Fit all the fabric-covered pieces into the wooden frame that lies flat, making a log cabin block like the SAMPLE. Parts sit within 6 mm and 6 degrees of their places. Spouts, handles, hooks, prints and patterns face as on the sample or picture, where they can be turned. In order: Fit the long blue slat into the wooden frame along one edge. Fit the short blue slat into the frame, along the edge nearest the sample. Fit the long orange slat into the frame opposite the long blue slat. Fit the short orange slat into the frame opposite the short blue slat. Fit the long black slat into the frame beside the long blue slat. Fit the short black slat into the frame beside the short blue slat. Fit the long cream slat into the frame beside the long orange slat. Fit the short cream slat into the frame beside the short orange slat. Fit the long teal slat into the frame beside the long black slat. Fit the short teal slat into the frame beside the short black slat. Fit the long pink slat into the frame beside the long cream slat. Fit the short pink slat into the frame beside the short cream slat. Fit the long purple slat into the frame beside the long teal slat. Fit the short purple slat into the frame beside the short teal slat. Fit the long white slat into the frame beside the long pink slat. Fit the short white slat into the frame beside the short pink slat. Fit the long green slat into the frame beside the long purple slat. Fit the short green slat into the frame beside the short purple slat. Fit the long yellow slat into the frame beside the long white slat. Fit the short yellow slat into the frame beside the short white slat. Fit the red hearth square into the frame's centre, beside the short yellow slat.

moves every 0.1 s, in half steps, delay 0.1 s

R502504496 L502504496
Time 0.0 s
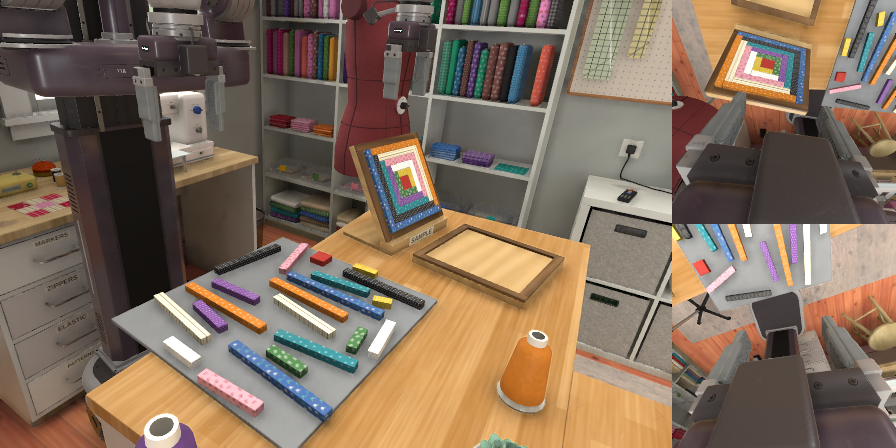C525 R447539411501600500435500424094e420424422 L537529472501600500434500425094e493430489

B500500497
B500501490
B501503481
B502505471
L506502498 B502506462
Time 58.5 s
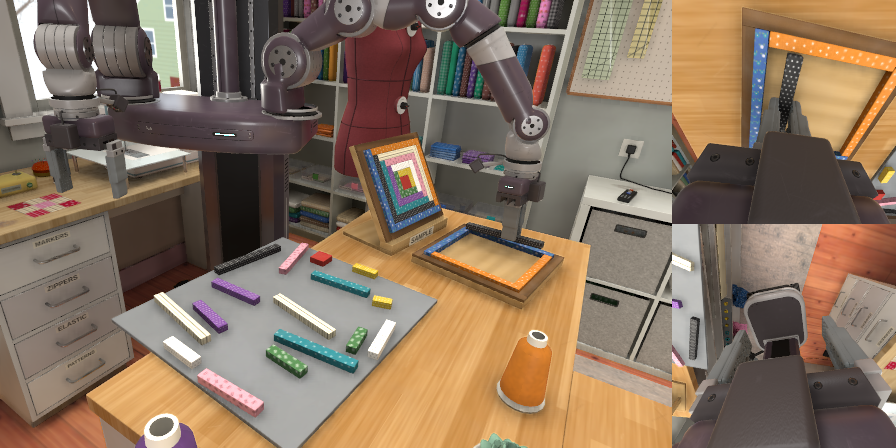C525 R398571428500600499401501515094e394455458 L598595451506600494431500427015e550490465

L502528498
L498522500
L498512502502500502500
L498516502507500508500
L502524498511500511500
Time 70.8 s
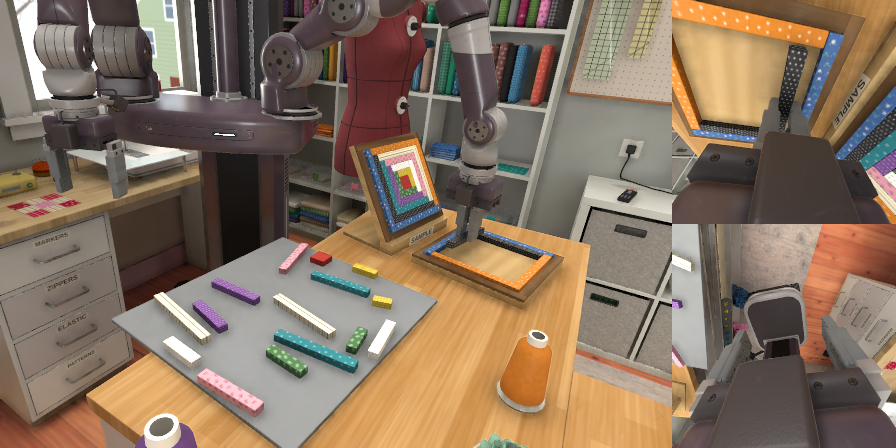C525 R398571428500600499401501515094e394455458 L575596452506600507427500569015e544479457

L508512503502498500500
L506516504508498495500
L502522500511500489500
L502520496509502491500
L502514494504500498516
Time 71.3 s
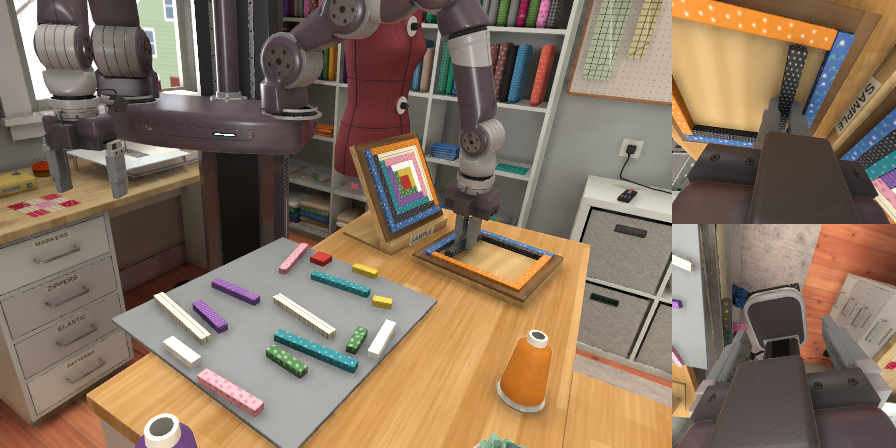C525 R398571428500600499401501515094e394455458 L575601452509599511427499568015e545483455

hold
hold
L502504498
L502504498
L502500500503500510500
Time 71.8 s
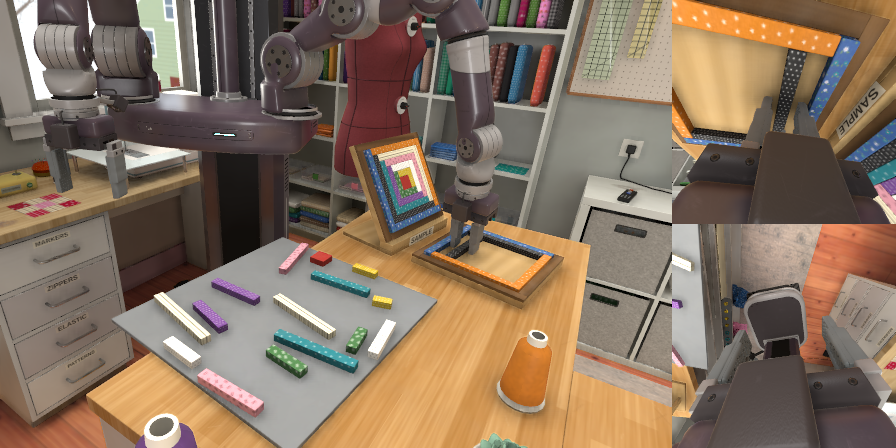C525 R398571428500600499401501515094e394455458 L575602452510599513427499568031e545485453

L502496500503498520500
L504498496504498526500
L504500496504498526500
L502502496502498526500
L502502498502498524500
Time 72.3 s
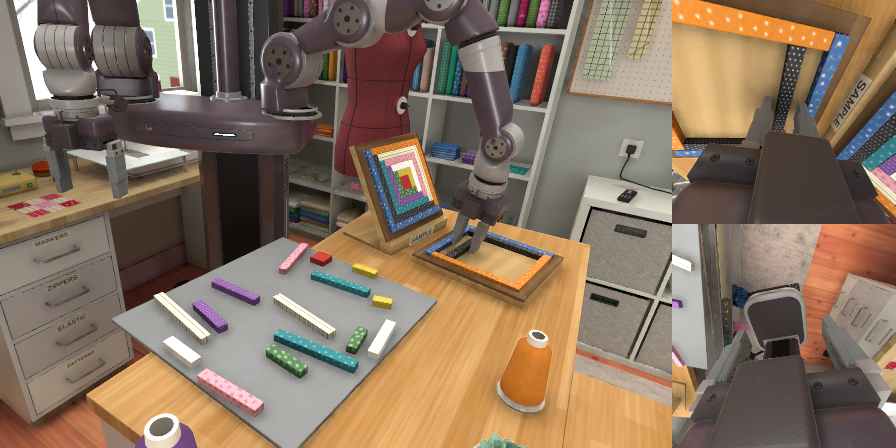C525 R398571428500600499401501515094e394455458 L575601452491598516427483567031e548487454

L498502502503500516500
L494504504
L489504509500500500500
L485504513
L485502515
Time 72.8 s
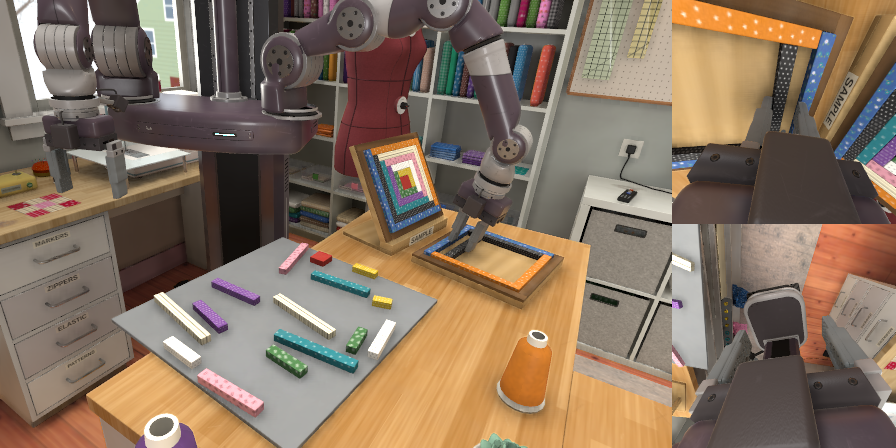C525 R398571428500600499401501515094e394455458 L573601454483597517429476566031e550490455

L485502515
L491504511
L494506504
hold
hold
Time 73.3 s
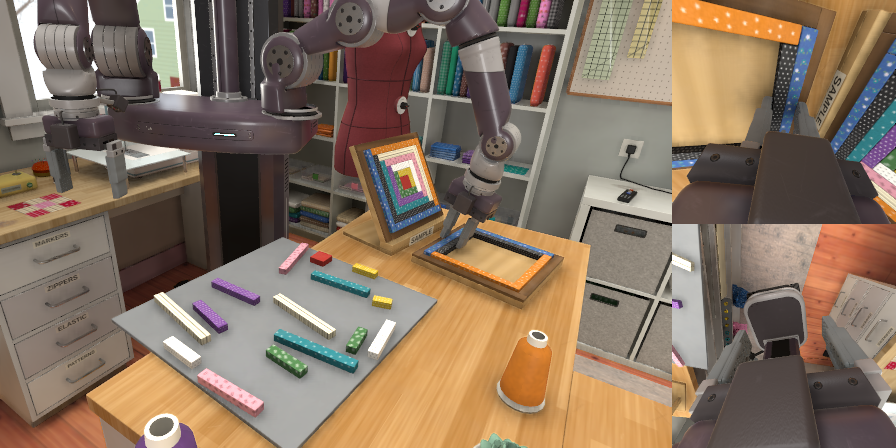C525 R398571428500600499401500515094e394455458 L570601457483597517429476566031e549487457

hold
L508500493
L513492487
L509478487
L497468490500498500494
L485472483500492498500
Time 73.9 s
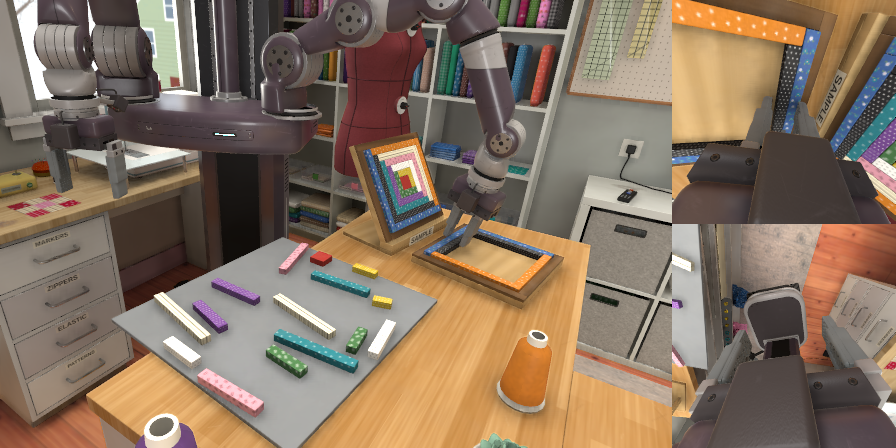C525 R398571428500600499401500515094e394455458 L571598455483597517429476566031e548486456

L470482470502486498500
L444488452502478496500
L425488439501470492500
L415488432501466492500
L411488432501466492500
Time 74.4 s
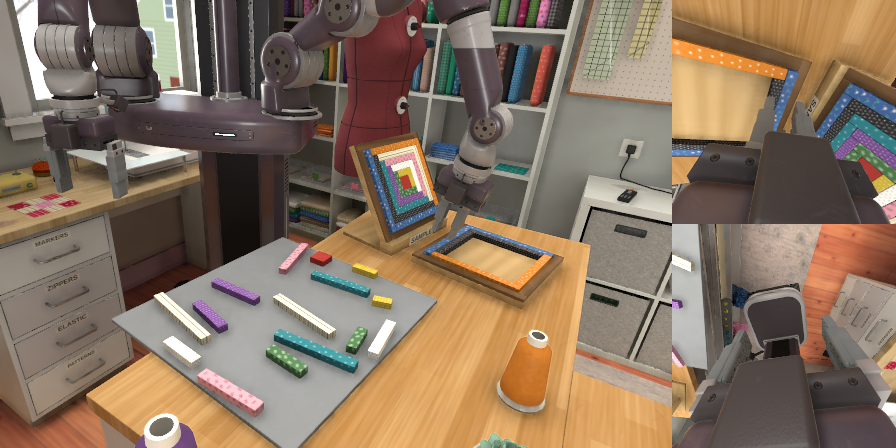C525 R398571428500600499401500515094e394455458 L559592446485598515418479554025e540477451

L413490434502466494500
L411494434500466494500
L409496437500466494500
L407498437500464494500
L407498439500466494500
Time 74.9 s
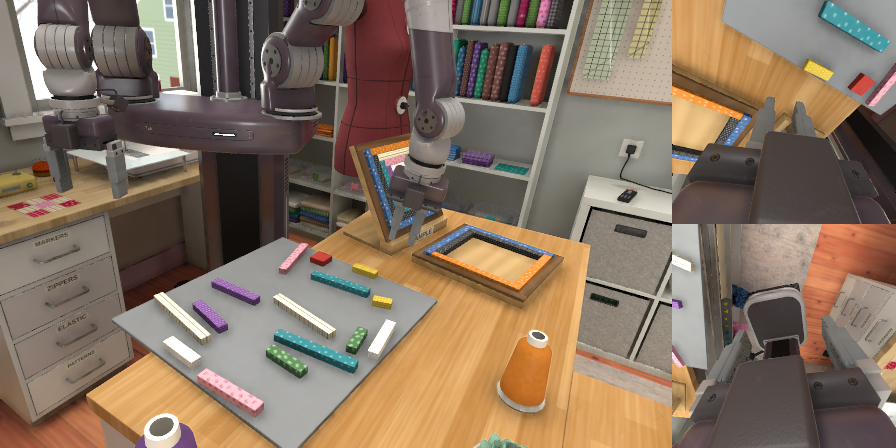C525 R398571428500600499401500515094e394455458 L534588429489599512404486525025e524470438

Re494486523 L407500439500466494500e430470471
L407504441500466494500
L406506443498466494500
L404508443498466494500
L404508443498466496500
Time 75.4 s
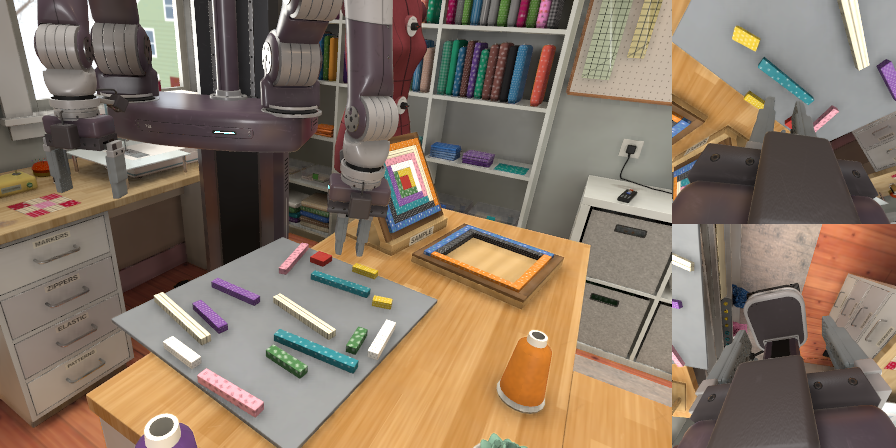C525 R398571428500600499401500515094e394455458 L508588413493599508400494494025e505468427

L402510445496464496500
L402512447496464496500
L400516447496466496500
L398518447496466496500
L398518451496466498500
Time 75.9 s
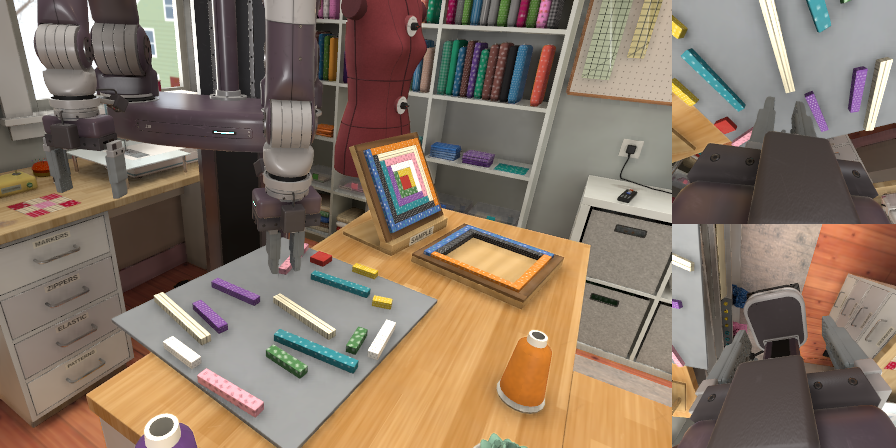C525 R398571428500600499401500515094e394455459 L481590400497600504407499462025e483471420

L398520451496466500500
L398522453496466500500
L403524457496466498500
L419520466496472500500
L440516474496480500500
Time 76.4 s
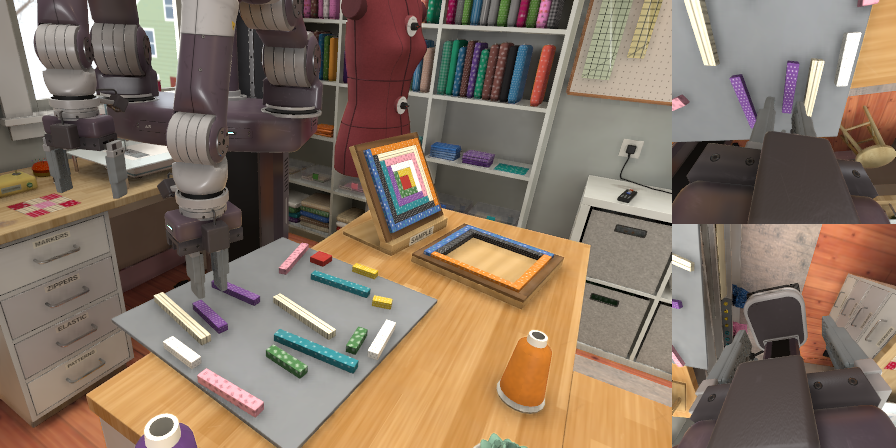C525 R398571428500600499401500515094e394455459 L454595389500600500424500435025e464478417

L469512484498490500500
hold
hold
hold
Re492494533 L500518494500500502500
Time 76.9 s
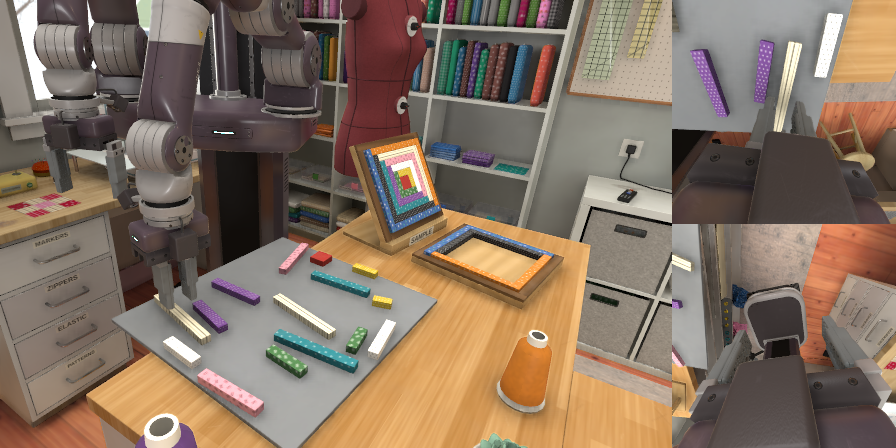C525 R398571428500600499401500515094e394455459 L446596386500600499430499428025e458481416

L500532494
L502534496
L502528494
L500524496
L500516496
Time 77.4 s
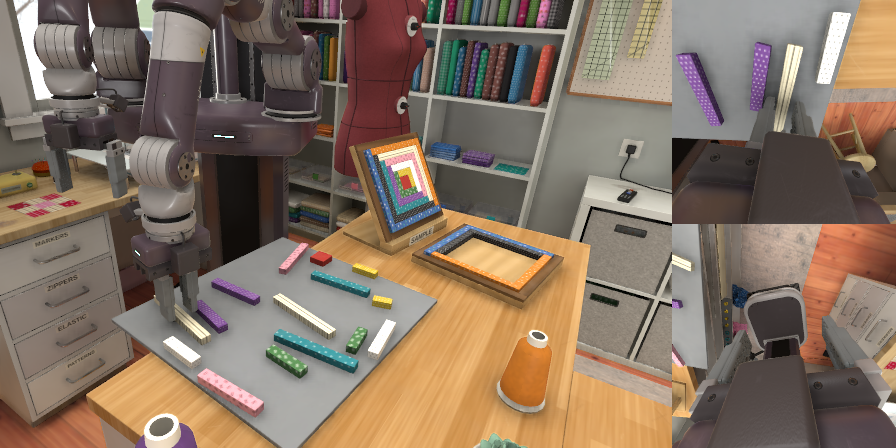C525 R398571428500600499401501515094e394456460 L446602386499600499430499428025e458487415

L502510498
hold
hold
L502504498500500500475
hold
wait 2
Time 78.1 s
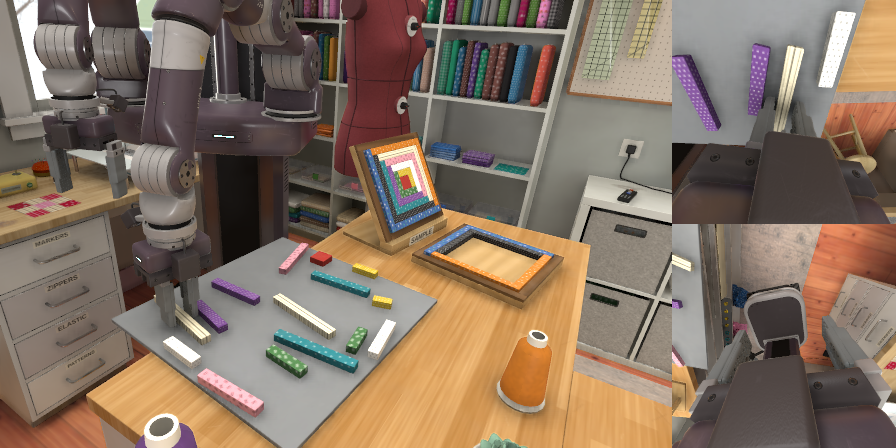C525 R398571428500600499401501515094e394456460 L446604386499600499430499428025e458488414

hold
hold
hold
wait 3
L500492496
L500478496
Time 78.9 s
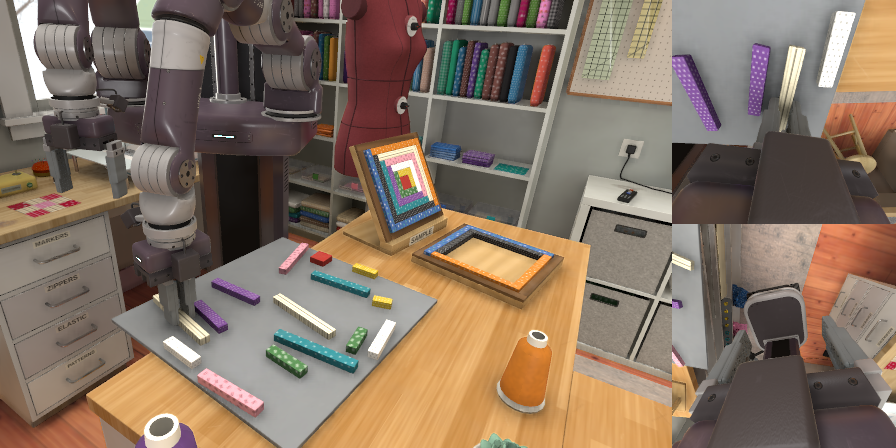C525 R398571428500600499401501515094e394456460 L446604386499600499430499428015e458488414

L502464498
L506456498
L522466504
L543484513
L572490523502500498500
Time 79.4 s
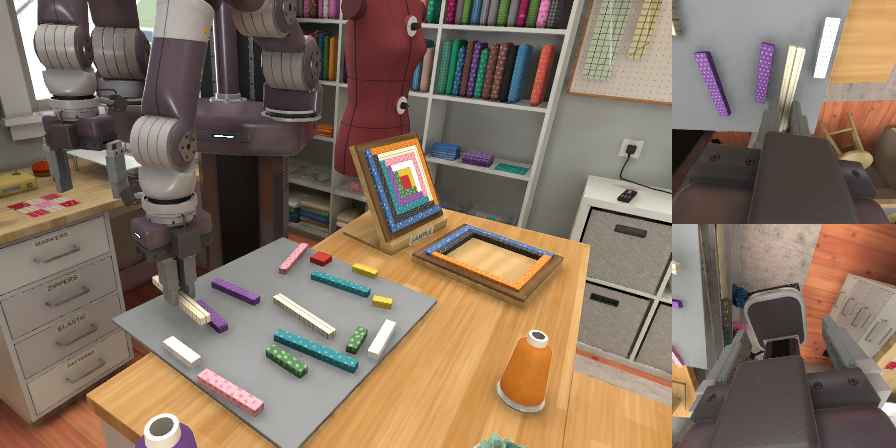C525 R398571428500600499401501515094e394456460 L448594386499600498430498428015e460480418

L592488529
L601486533500498498500
L603488534
L603490534500500498500
L603492534
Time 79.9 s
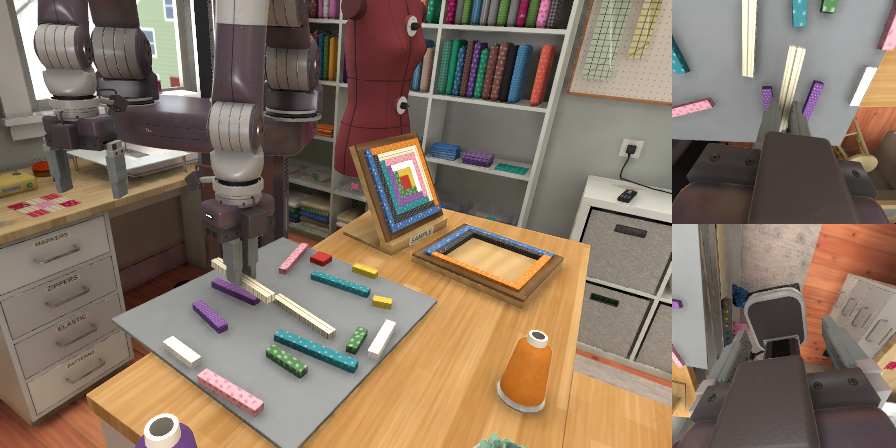C525 R398571428500600499401501515094e394456460 L471590395500600498431498428015e475472420

L605494534500500498500
L605496534
L607498534500500496500
L605500534
L605500534500498496500
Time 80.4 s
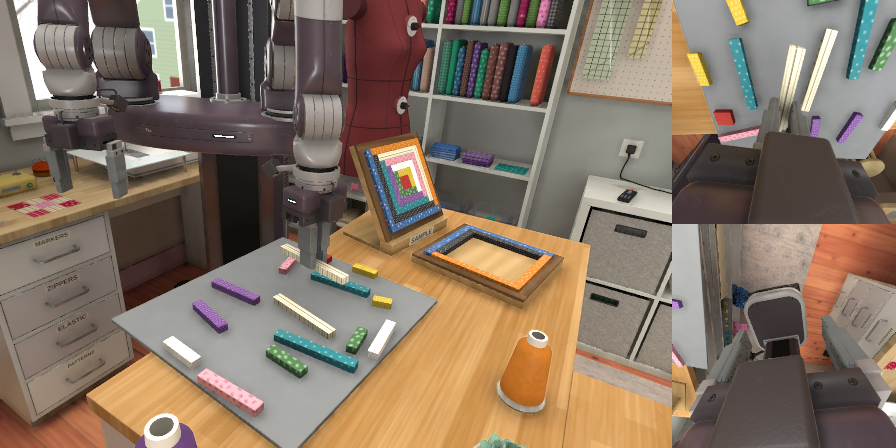C525 R398571428500600499401501515094e394456460 L499588405500600497430498428015e495468426

L605502534
L607506534500500496500
L609508534
L607508534500500496500
L607510534
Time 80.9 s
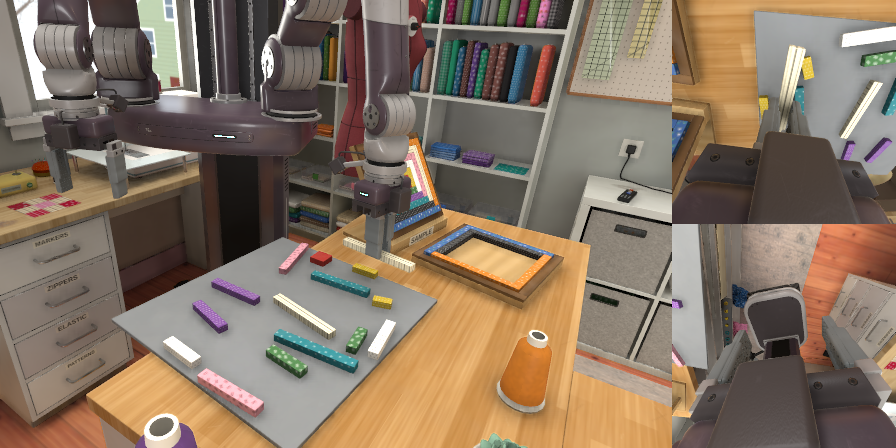C525 R398571428500600499401501515094e393456460 L526588415502600496431498428015e514468434

L607512534500498496500
L607514534
L607514532502500496500
L609516532502500496500
L607520534500500496500
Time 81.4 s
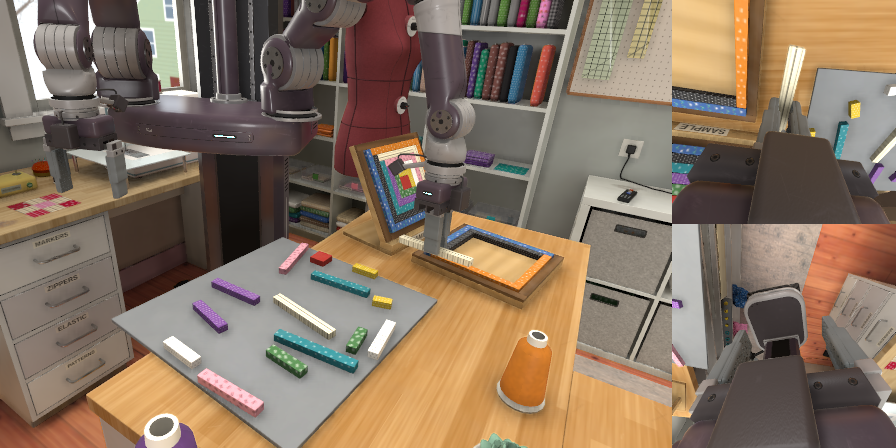C525 R398571428500600499401501515094e393456460 L554590425504600495431499427015e530473443

L603520532
L584518526
L561516517500498498500
L535510507
hold
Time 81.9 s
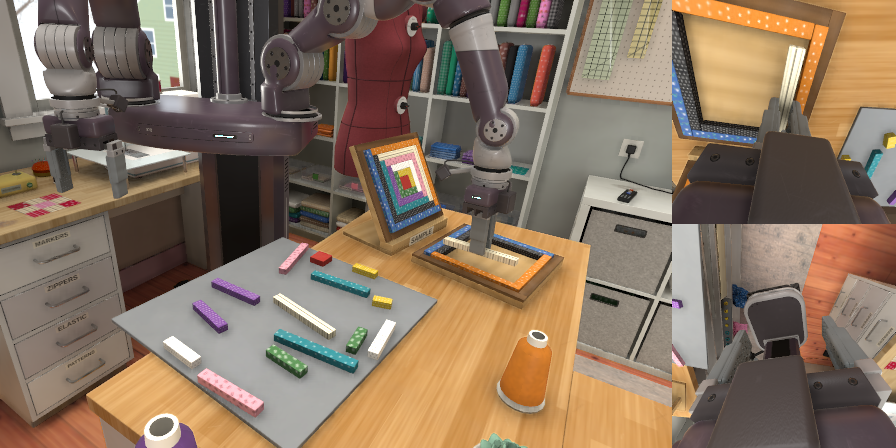C525 R398571428500600499401501515094e393456460 L577594433505600495432500427015e542481451

hold
hold
L508508495498502500500
L510512495
L508522495
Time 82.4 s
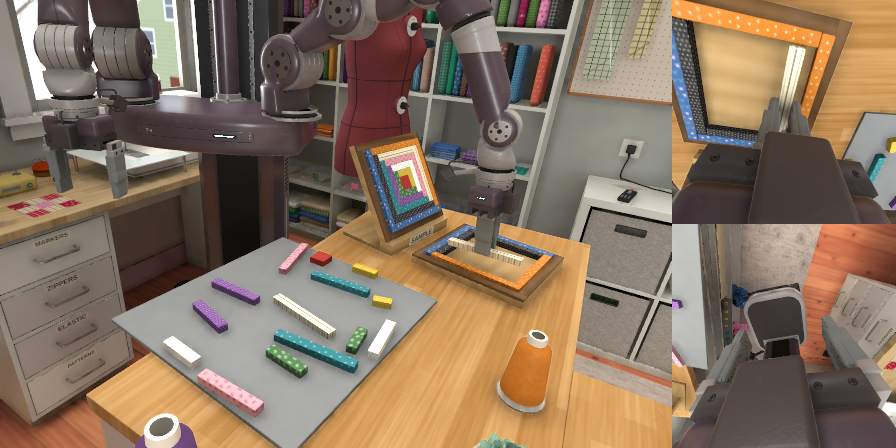C525 R398571428500600499401501515094e393456460 L579594433506600494432500427015e543482452

L504528496
L500522500
L496512502
L498514500506500506500
L502522498511500511500
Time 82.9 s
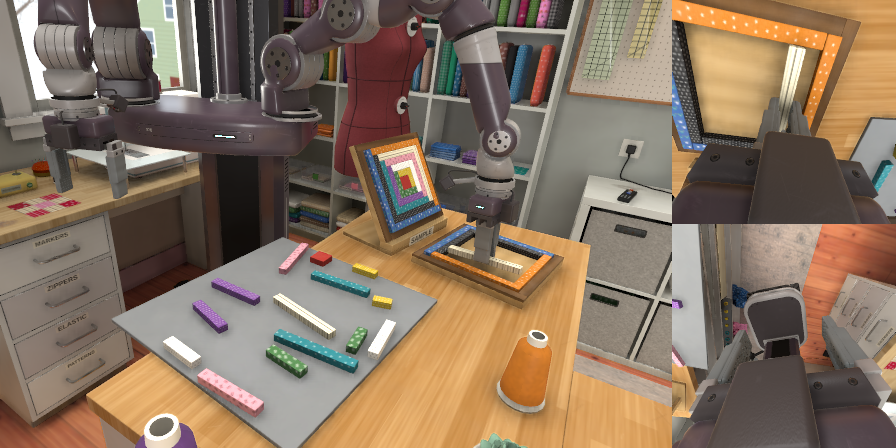C525 R398571428500600499401500515094e393456460 L579599434506600494431499427015e544485451

L504522498509500509500
L504516496502500504516
hold
hold
hold
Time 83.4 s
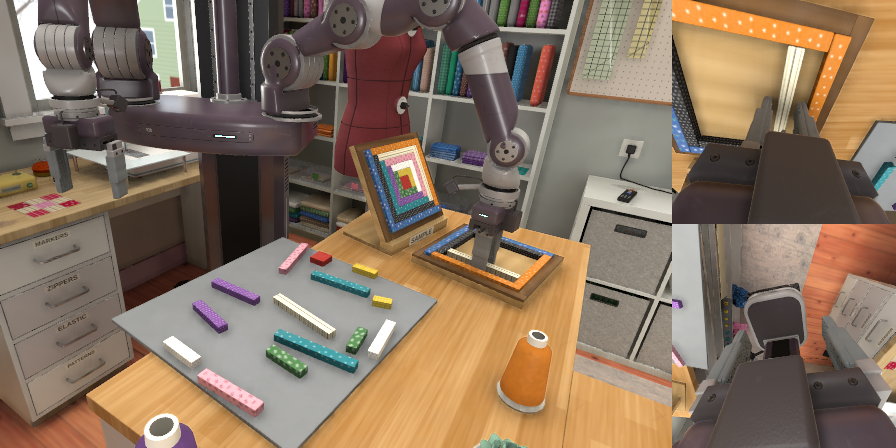C525 R398571428500600499401501515094e393456460 L579602434500600499431499427031e546490450

L502504498500500502500
L502502498491500511500
L504498498481500517500
L504496498478500522500
L502498498477500520500
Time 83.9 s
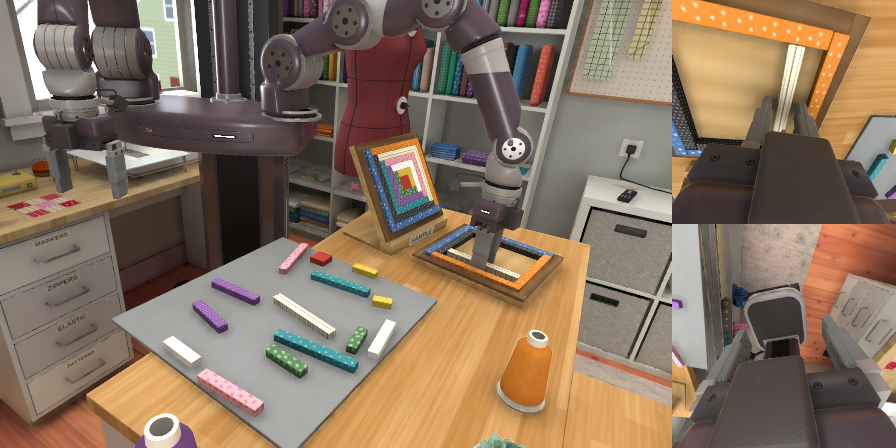C525 R398571428500600499401501515094e393456460 L579601434493599492432490428031e548490453

L500502494485500513500
L495504488
L491504483
L487504481
L487502481
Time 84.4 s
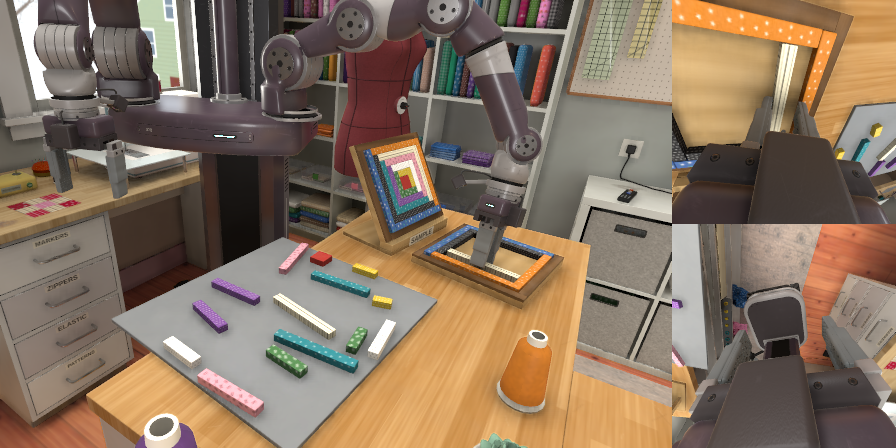C525 R398571428500600499401501515094e393456460 L577601432484597482433475430031e550492456

L489502481
L491504485
L495506490
hold
L502504496
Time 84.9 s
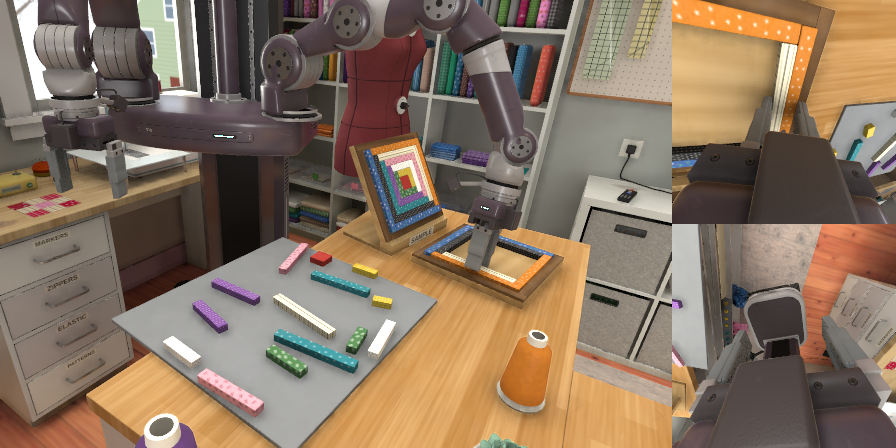C525 R398571428500600499401500515094e393456460 L574600428484597482433476430031e548491453

hold
hold
L508500503
L513494507
L508480503
L498466498
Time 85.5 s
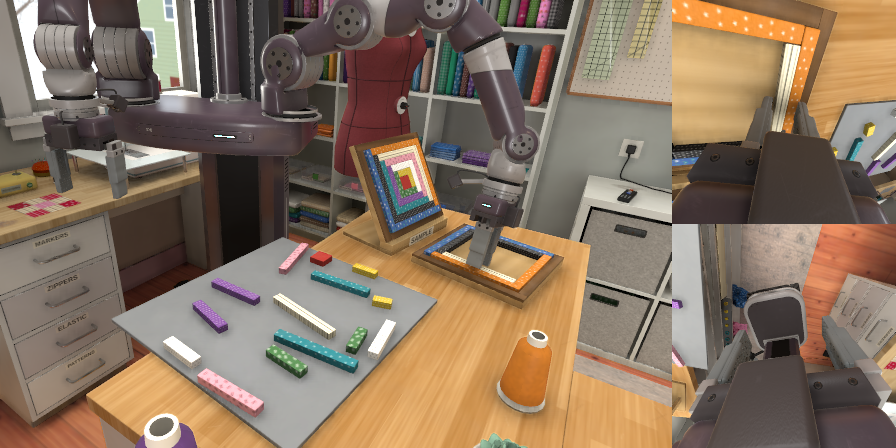C525 R398571428500600499401500515094e393456460 L575599430484597482433475430031e548490454

L483468489
L466478480502500498500
L441484466506500496500
L421484456508500495500
L410484453506500496500
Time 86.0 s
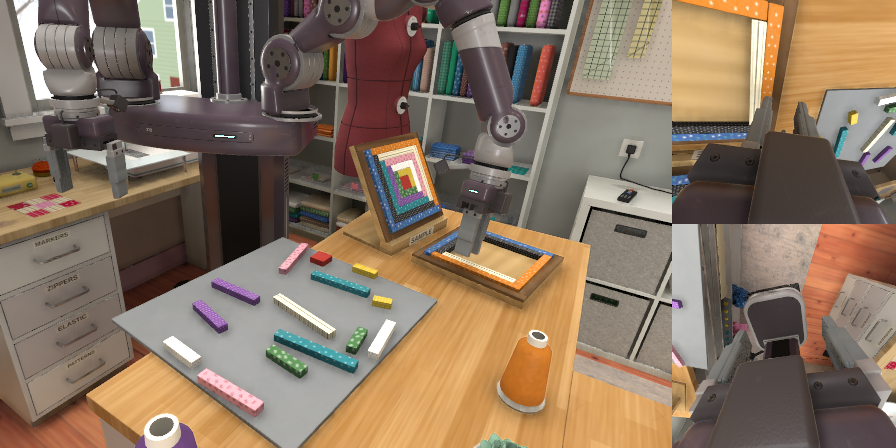C525 R398571428500600499401500515094e393456460 L564591424486598484433479429031e542481451

L406486453506500496500
L408492451506502496500
L406496451506502498500
L406502449506500498500
L406506449508500495500
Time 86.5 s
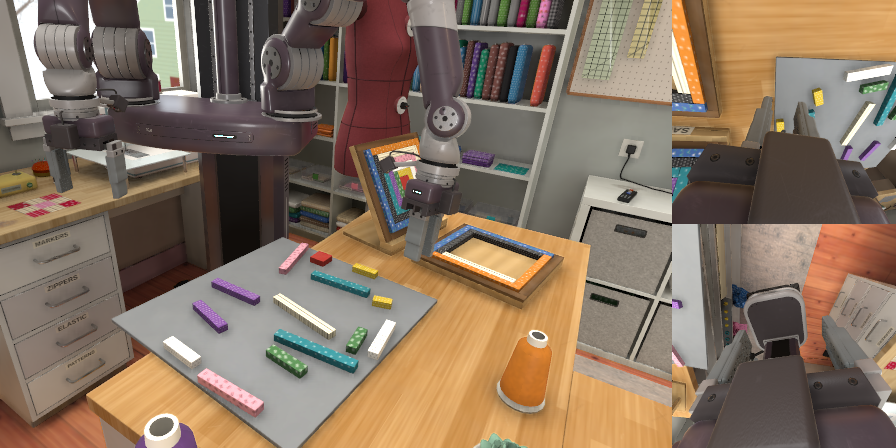C525 R398571428500600499401500515094e393456460 L538588412491599489431486428031e525472439

L406510451508500495500
L406512449506500496500
L408518449506502494500
L408522449508502493500
L408526449506500496500
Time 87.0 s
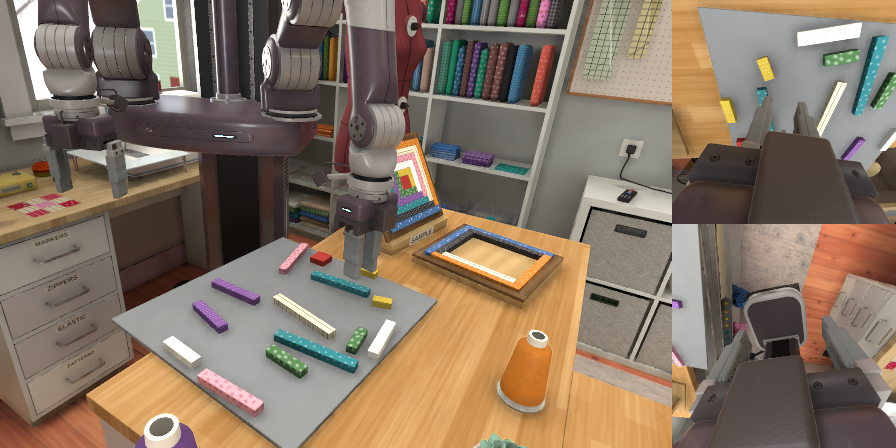C525 R398571428500600499401500515094e393456460 L513591400498600496430496428031e507472426

L410530451504500498500
L429528461
L450522472502500502500
L475514482
hold
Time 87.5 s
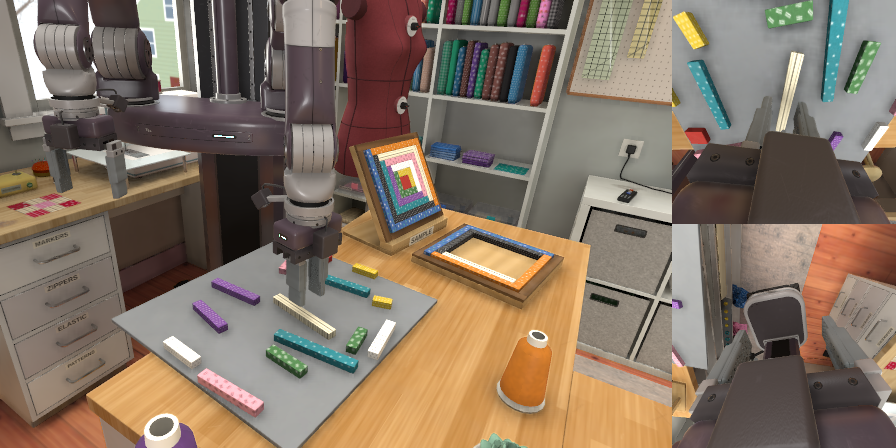C525 R398571428500600499401500515094e394456460 L493596390500600499430500428031e491478417

hold
hold
L500520498
L500536498502500500500
L502538498
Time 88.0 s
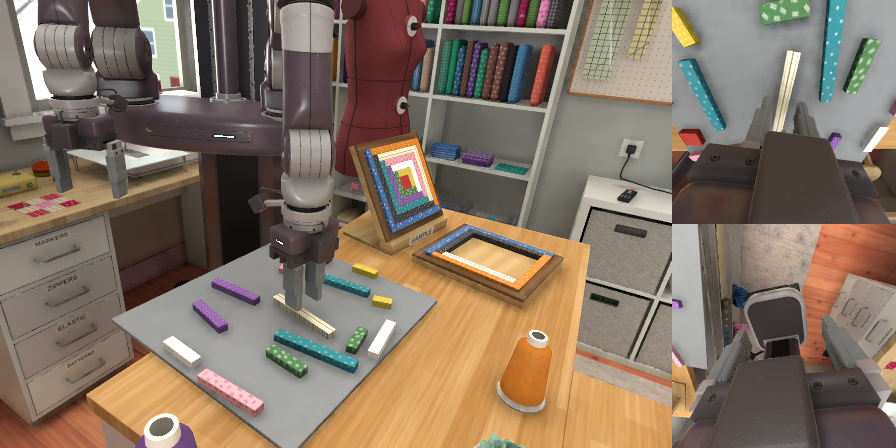C525 R398571428500600499401501515094e394456460 L493599390500600499431499428031e490480416

L502530496
L502522496
L502516496
hold
hold
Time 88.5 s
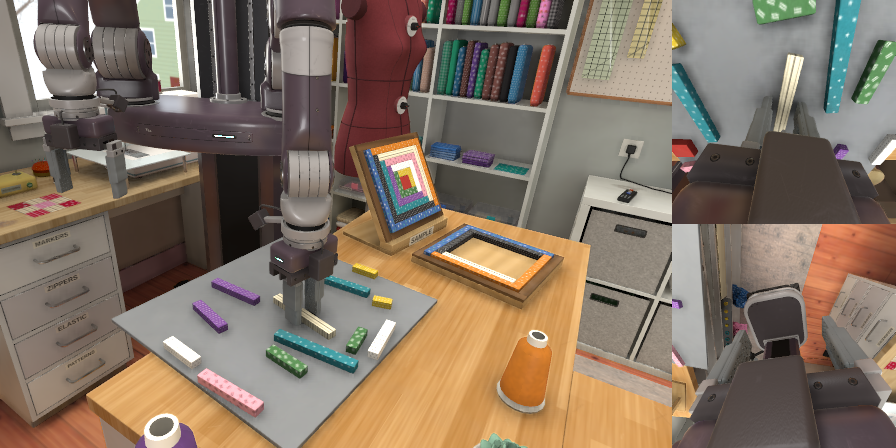C525 R398571428500600499401501515094e394456460 L493604390500600500431500428031e491485413

L502504496500500500469
hold
hold
hold
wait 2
L502492498
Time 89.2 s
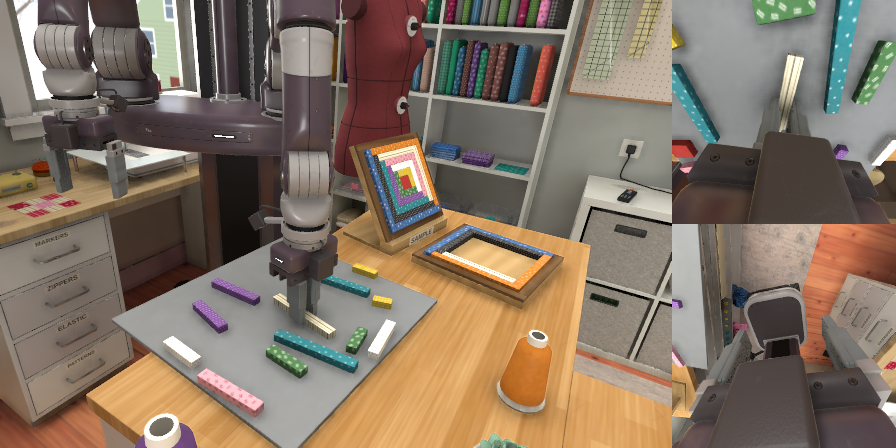C525 R398571428500600499401501515094e394456460 L493604390500600500430500428015e491485413

L502478498
L502464498
L504458498
L518468505500492500500
L537482513502484500500
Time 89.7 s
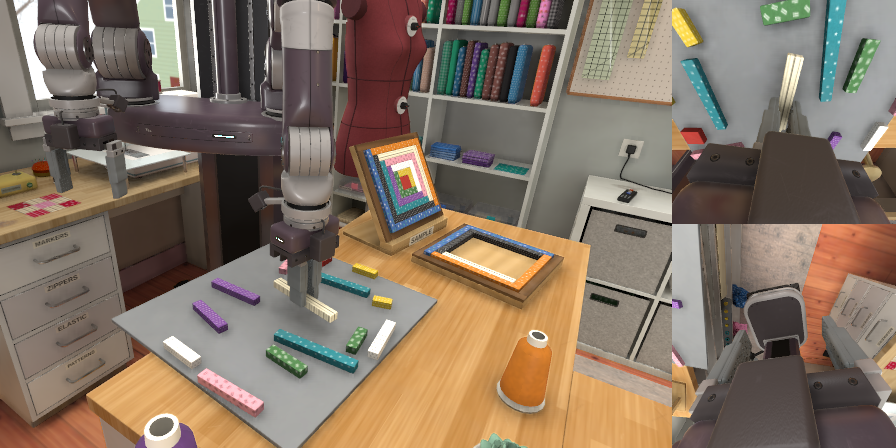C525 R398571428500600499401501515094e394456460 L493596390500600499431499428015e490479416

L562488523502474500500
L580488530502466498500
L587488536502462498500
L587488536502460498500
L587490536502460498500
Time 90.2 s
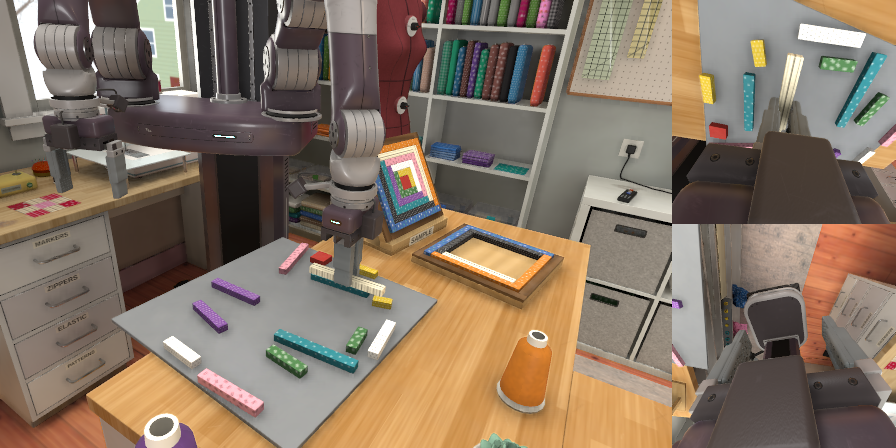C525 R398571428500600499401501515094e394456460 L512591398500600500454500411015e501474422

L589492536504462496500
L589494536504462496500
L589496536502462496500
L589498536502462496500
L589500536502462496500
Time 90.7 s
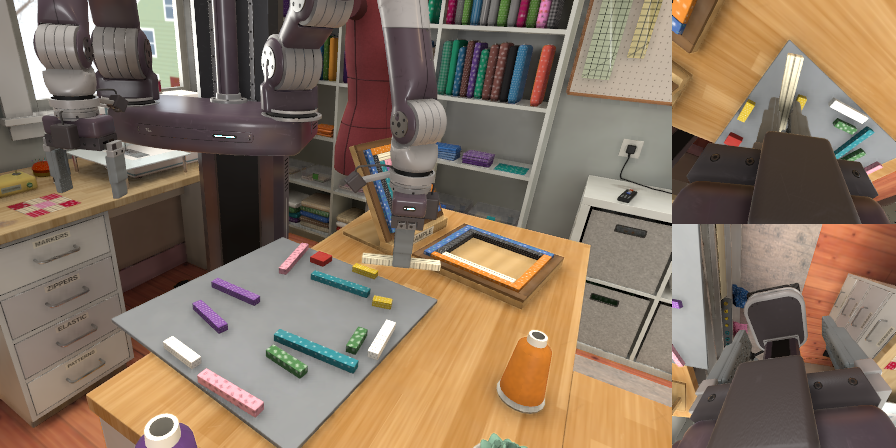C525 R398571428500600499401501515094e393456460 L535588409502600502489502401015e516472431

L591502535502462496500
L591504535502460496500
L591508537502460496500
L591510537502462496500
L591512535502462496500
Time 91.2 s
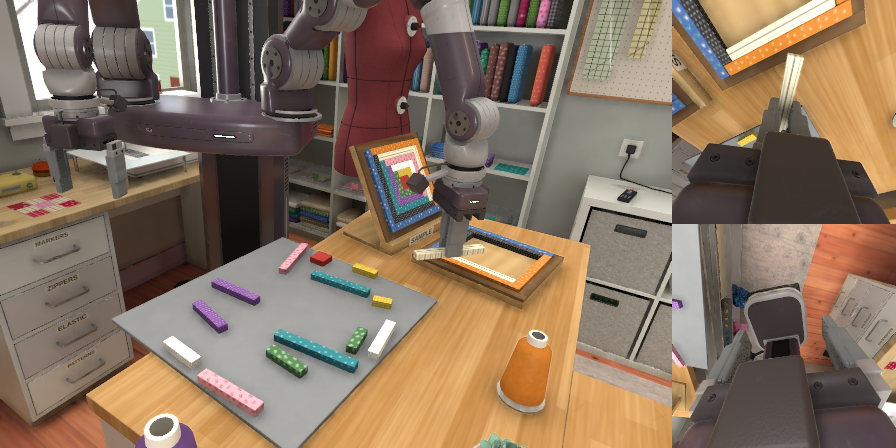C525 R398571428500600499401501515094e393456460 L559588420503600503525502403015e529475439

L589514534502462494500
L589516536500462494500
L591518535500462496500
L591520535500462496500
L587522534502462494500
